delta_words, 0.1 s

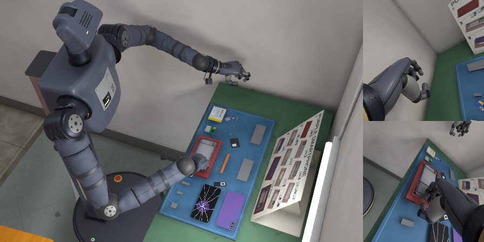R -14 1519 960, 0 100 1, 46 -1 89, 7, tips 17 31 106, 18 62 106, 7 44 74, -9 40 66, -21 39 59. L 206 1397 1345, 45 89 3, -89 45 0, 13, tips 17 -27 106, 17 -66 108, 7 -44 74, -10 -40 66, -22 -39 60. Camera 1548, -4 78 63, 100 5 0

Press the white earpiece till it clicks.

R left 1 down 13 near 2 tipnear 1 open 1t500500500i499501501m499499500r500500500l500500500 L right 0 open 1t500499500i500500500m500500500r500500500l500500500
